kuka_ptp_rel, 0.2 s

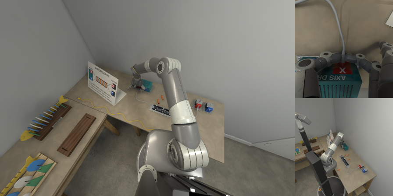R joints -16 67 27 72 -46 55 -42, 628 360 832, 0 4 -100, 22 97 4, 5, tips 0 -17 158, 30 97 176, 0 12 160, -30 95 177. Torso joints 838. Base. Camera 8 167 1693, 52 8 -85, 15 -99 0

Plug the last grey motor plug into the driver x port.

PTP_REL {A1 -0.05, A2 -0.40, A3 -0.04, A4 0.93, A5 0.03, A6 -0.59, A7 0.68}
GRIP(0.0)
SET_base({forward 0.2, left 0.0, turn_left -0.06})
